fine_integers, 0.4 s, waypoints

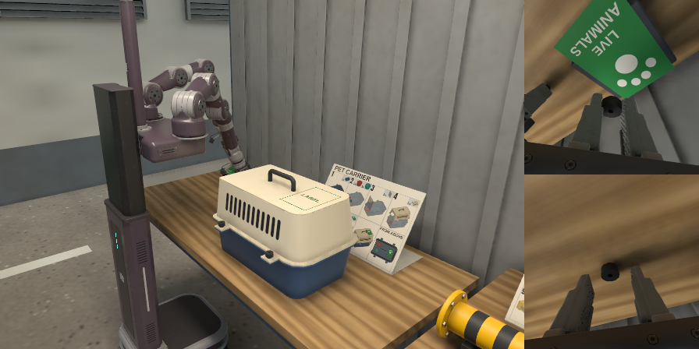R 487 49 47, 35 -7 -93, 21 98 0, 45. L 527 210 155, 33 -18 -93, 78 60 16, 24. Base. Camera -602 -1502 780, 57 75 -33, 80 -61 0
48676,4878,4709,2964,27580,-487,4502,52680,21013,15451,12525,24587,-157,2388,0,0,0

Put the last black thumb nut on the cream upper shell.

49770,4477,2420,2967,27581,-490,4502,52757,21085,15471,12487,24539,-166,1398,54,57,1
